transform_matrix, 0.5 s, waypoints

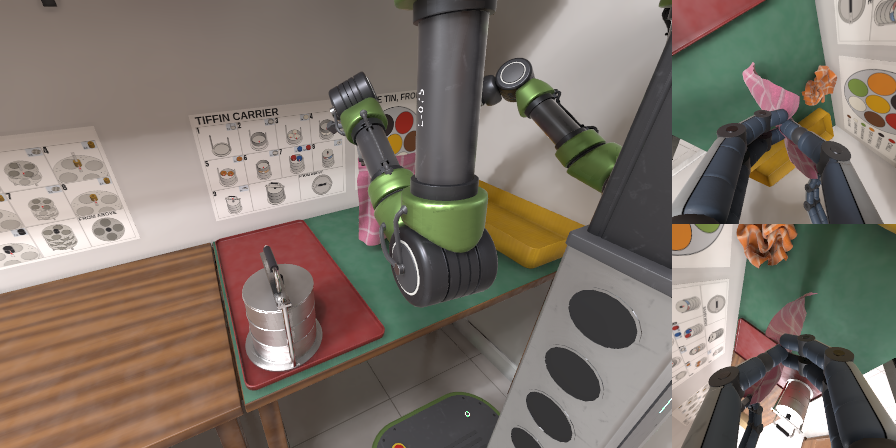R 451 -111 313, 33 33 -89, -76 -47 -45, 0, tips 0 -4 141, 12 4 144, -12 3 144. L 451 86 312, 33 -33 -88, 76 -46 46, 0, tips 0 4 146, 12 -4 146, -12 -4 148. Base. Camera -228 466 570, 80 -33 -50, -40 -92 -4
right matrix: 0.563 -0.759 0.326 0.451 -0.820 -0.466 0.331 -0.111 -0.099 -0.454 -0.885 0.313; gripper: 0.000; thumb: 0.000 -0.004 0.141; index: 0.012 0.004 0.144; middle: -0.012 0.003 0.144
left matrix: 0.562 0.759 0.330 0.451 0.821 -0.464 -0.331 0.086 -0.098 0.457 -0.884 0.312; gripper: 0.000; thumb: 0.000 0.004 0.146; index: 0.012 -0.004 0.146; middle: -0.012 -0.004 0.148
base: 0.000 0.000 0.000

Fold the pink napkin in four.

right matrix: 0.563 -0.759 0.327 0.451 -0.820 -0.466 0.331 -0.111 -0.099 -0.455 -0.885 0.313; thumb: 0.000 0.007 0.135; index: 0.012 -0.007 0.139; middle: -0.012 -0.006 0.139
left matrix: 0.562 0.759 0.330 0.451 0.822 -0.464 -0.331 0.086 -0.098 0.457 -0.884 0.312; thumb: 0.000 -0.019 0.132; index: 0.012 0.011 0.138; middle: -0.012 0.016 0.137
